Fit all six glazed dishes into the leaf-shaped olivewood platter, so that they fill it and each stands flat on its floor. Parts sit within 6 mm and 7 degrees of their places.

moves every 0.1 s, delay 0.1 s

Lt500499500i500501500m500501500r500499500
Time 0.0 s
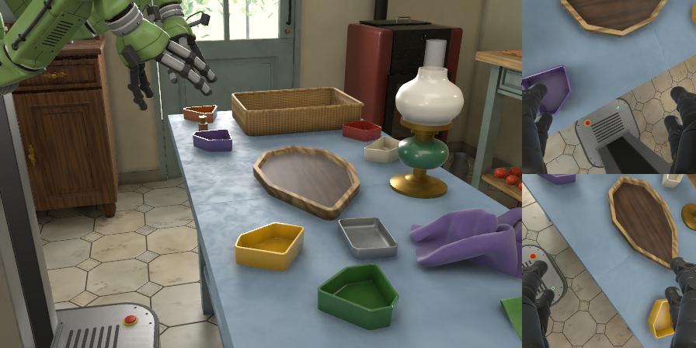C523 R458554477541583537589473464126t518426647i518574647m482574647r482426647e371544471 L457562547531589467477473407126t518574647i518426647m482426647r482574647e366533559

R504497496498501498500t500506500i500494500m500494500r500506500 L502500495500501498500t500494500i500506500m500506500r500494500
R511494490495502495500t500512500i500489500m500489500r500511500e504499498 L507500487500502495500t500488500i500512500m500512500r500488500
R522491480488505490500t500511500i500489500m500489500r500511500e502496496 L513502476500503491500t500489500i500512500m500512500r500488500
R533489470482507484500t500509499i500490499m500490499r500510499e498495494 L520506465500505487500t500491500i500511500m500511500r500489500
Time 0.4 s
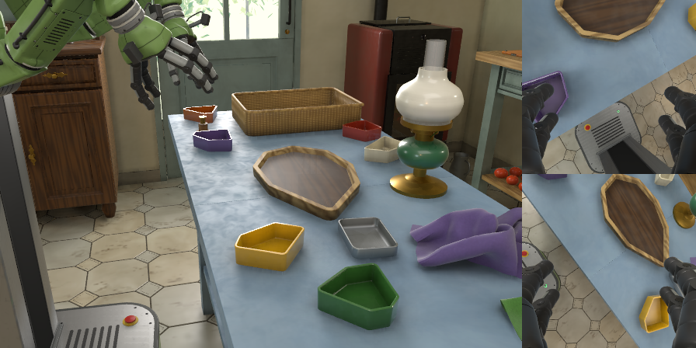C523 R462552473546583532587466464114t518435647i518565647m482565647r482435647e372544471 L459562543534588466474474407114t518565647i518435647m482435647r482565647e366533560

R541488463478509481500t500506500i500489500m500489500r500511500e499498493 L523510457501506485500t500494500i500511500m500511500r500489500
R544488460477509481500t500505500i500489500m500489500r500511500e505503491 L525513454501506483500t500495500i500511500m500511500r500489500e501509506
R546489460479508484500t500506500i500488500m500488500r500512500e503503496 L525516454501506483500t500495500i500511500m500511500r500489500e504513509
R546491459483507488500t500507500i500489500m500489500r500511500 L525518455501505482500t500493500i500511500m500511500r500489500e508516507
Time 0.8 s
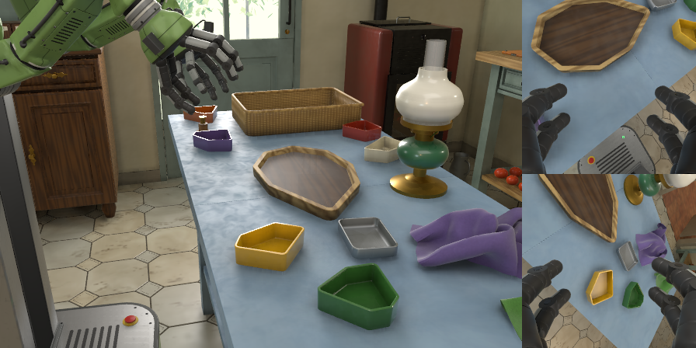C523 R480547457567574501571436470093t518443647i518552647m482552647r482448647e374543468 L470567525549579464461483409092t518556647i518448647m482448647r482552647e367538563

R547492458488506493500t500508500i500489500m500489500r500511500 L525520456501505483500t500492500i500511500m500511500r500489500
R548492457491504496500t500508500i500488500m500488500r500512500 L523523457501505484500t500491500i500512500m500512500r500488500
R547493457493503498500t500508500i500488500m500488500r500512500 L519521465501504486500t500491500i500512500m500512500r500488500
R547495457495503500500t500509500i500488500m500488500r500512500 L512517476501503490500t500491500i500512500m500512500r500488500
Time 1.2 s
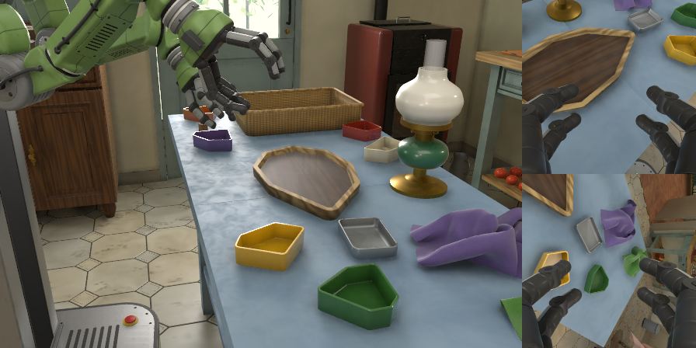C523 R501544439573566485563426477069t518453647i518539647m482539647r482461647e390546465 L481575507563567462452496412069t518546647i518462647m482462647r482538647e372544565

R545496458495503499500t500509500i500488500m500488500r500512500 L506510487501502494500t500492500i500512500m500512500r500488500
R544497459493503497500t500511500i500488500m500488500r500512500 L501504495t500490500i500512500m500512500r500487500
R536500465492503496500t500512500i500487500m500487500r500513500 L499501499499500499500t500488500i500513500m500513500r500487500
R526501476494502495500t500512500i500494500m500494500r500506500 Lt500488500i500506500m500506500r500494500
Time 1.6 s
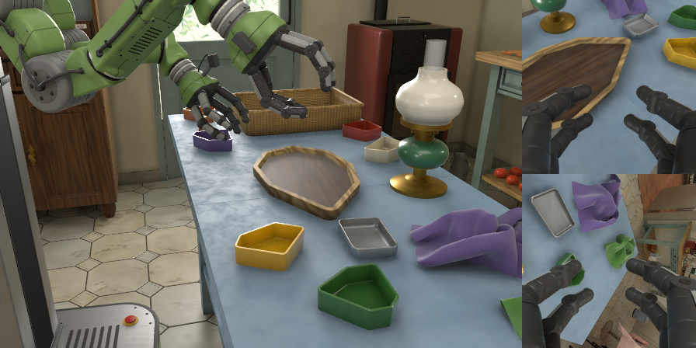C523 R520543421574564476561423481043t518465647i518524647m482524647r482476647e411545459 L484579502567563462450500413043t518535647i518476647m482476647r482524647e375546564

R514501487496501496500t500512500i500494500m500494500r500506500 Lt500487500i500506500m500506500r500495500
R504500495t500512500 L498499501t500490499i500502499m500502499r500498499
Rt500507498i500486496m500486496r500514496 Lt500492497i500515495m500515495r500486495
Rt500502500i500499500m500499500r500501500 Lt500497500i500501500m500501500r500499500
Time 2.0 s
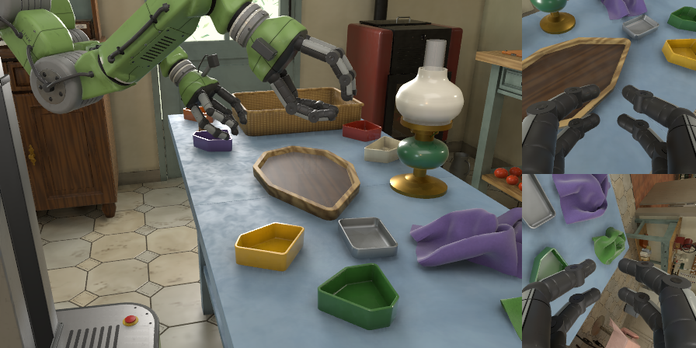C523 R526544416576560473557420484021t518481647i518517647m482517647r482483647e416545456 L484579502567563461450500413021t518520647i518483646m482483646r482517647e374546564

Rt500504499i500495498m500495498r500505498 Lt500496500i500505499m500505499r500495499
Rt500502501i500505502m500505502r500495502 Lt500488496i500513494m500513494r500487494
Lt500501500i500497501m500497501r500502501
Ri500504501m500504501r500496501 L499499501t500503501i500493502m500493502r500507502
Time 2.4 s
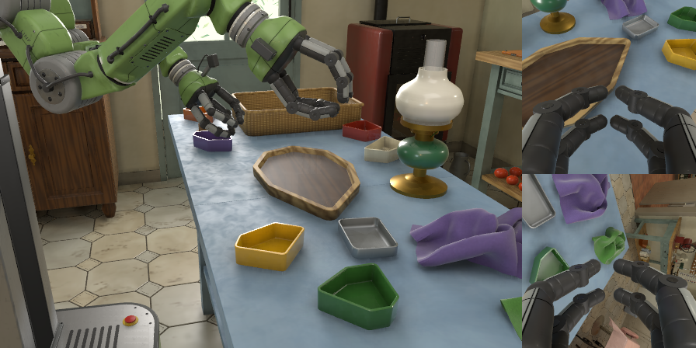C523 R526544416576559473557420484014t518484646i518514646m482514646r482486646e416545457 L484579502567563461450500413001t518511644i518494643m482494643r482507643e374546564

Li500489504
Lt500501501
Lm500498501r500502501
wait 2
B499495501
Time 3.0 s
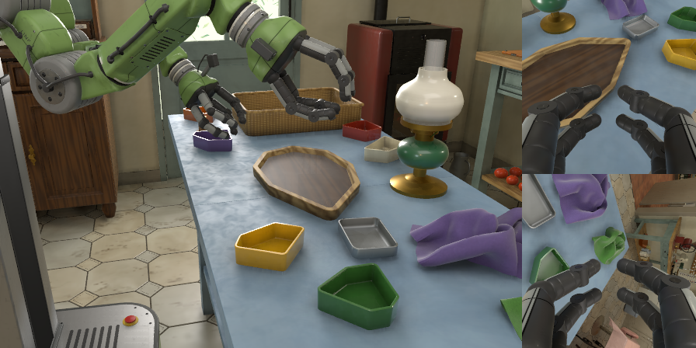C523 R526544416576559473557420484017t518484647i518516647m482516647r482484647e416545457 L484579502567563461450500413016t518516646i518484646m482484647r482516647e374546564

B498487501
B497478502
B496470503
B495463505
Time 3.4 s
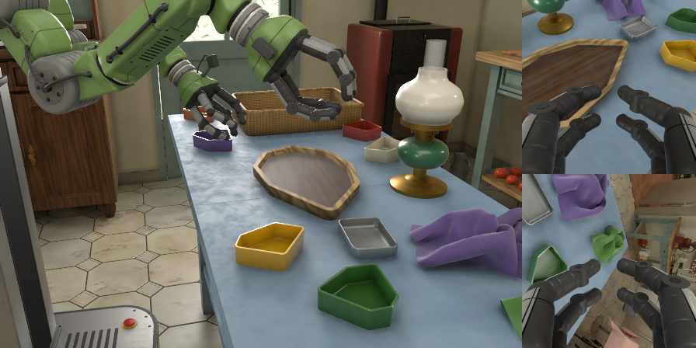C523 R526543413576559472557419484017t518484647i518517647m482517647r482484647e416545452 L484579498568562461451499413016t518516646i518484646m482484647r482516647e374546559

B494456505
B493450506
B493446506
B492442507
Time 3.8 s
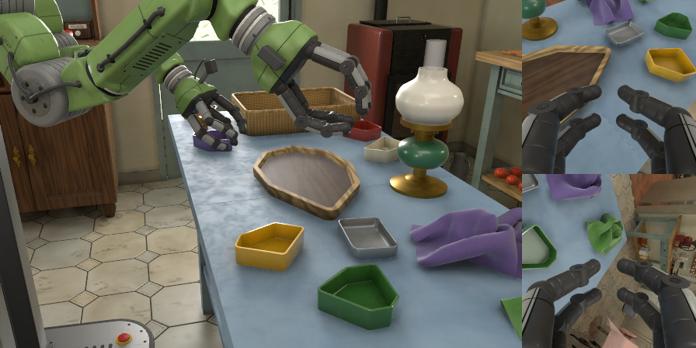C523 R529544396576559474557420485017t518484647i518517647m482517647r482484647e418545434 L484579481568563462452500412016t518516646i518484646m482484647r482516647e374546541

B492439507
B492438507
B492438507
B492439507
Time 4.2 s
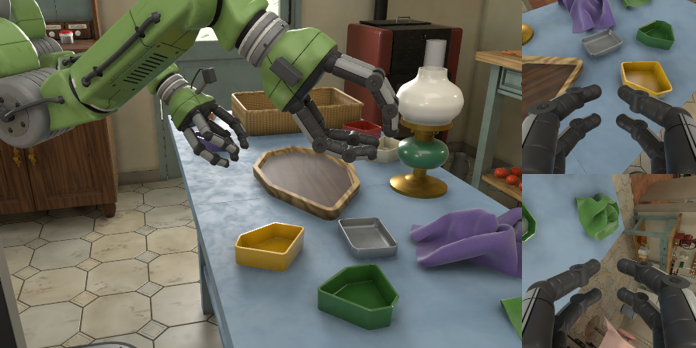C523 R532544373577559476558420486017t518484647i518517647m482517647r482484647e420545409 L486579457569563464454500411016t518516646i518484646m482484647r482516647e375546515

B492442507
B493446506
B493450506
B494456505
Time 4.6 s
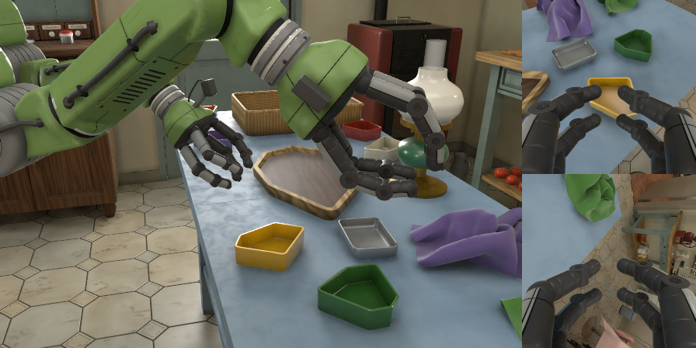C523 R536544350577559477558420487017t518484647i518517647m482517647r482484647e423545385 L488579434570563465456500410016t518516646i518484646m482484647r482516647e376546490

B495463504
B496471503
B497478503
B498486502
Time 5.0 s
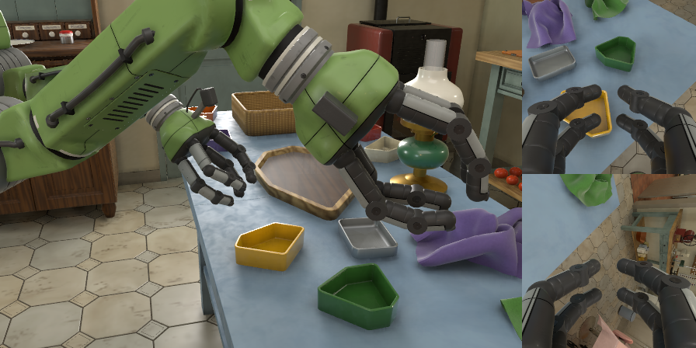C523 R539544336577559478558420488017t518484647i518517647m482517647r482484647e426545369 L490579419570563466457500410016t518516646i518484646m482484647r482516647e376546473

hold
hold
hold
hold
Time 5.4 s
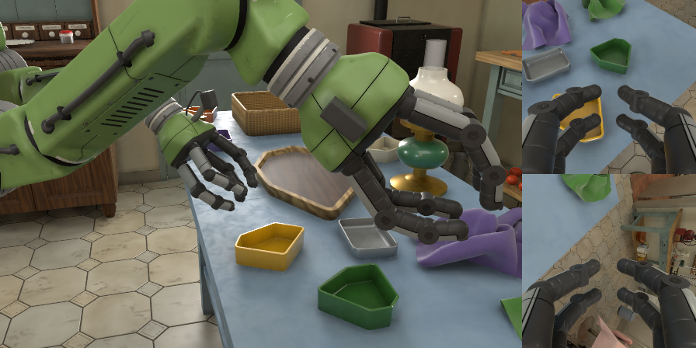C523 R539544333578559479558420488017t518484647i518517647m482517647r482484647e426545366 L490579416570563466457500410016t518516646i518484646m482484647r482516647e376546470

hold
hold
hold
hold
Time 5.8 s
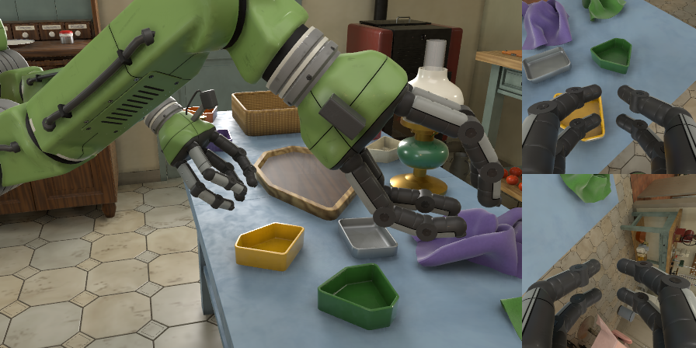C523 R539544334578559478558420488017t518484647i518517647m482517647r482484647e426545366 L490579416570563466457500410016t518516646i518484646m482484647r482516647e377546470

hold
L499501502500499500500
L498510502500496501500
L498519503501492502500
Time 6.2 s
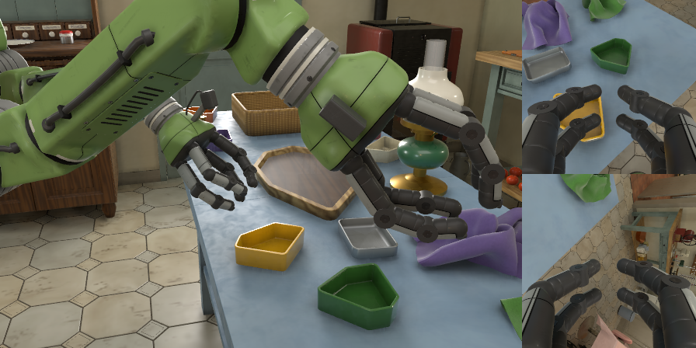C523 R539544333578559478558420488017t518484647i518517647m482517647r482484647e426545366 L490579416570563467458500409016t518516646i518484646m482484647r482516647e377546470

L498524504501489502500
L498523503501489501500
L498514502
L499504501500498500500
